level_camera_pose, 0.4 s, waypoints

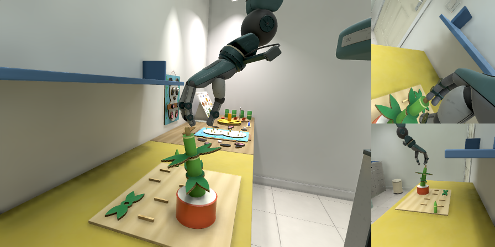R 40 75 442, -3 100 2, -99 -3 -16, 26, tips 15 29 124, 23 70 126, 7 69 126. Camera 324, 1 19 98, 100 -4 0
R510519361497600502401497484026t500500500i500500500m500500500

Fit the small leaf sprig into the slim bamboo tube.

R510517361497600502401498485022i501496500m500496499
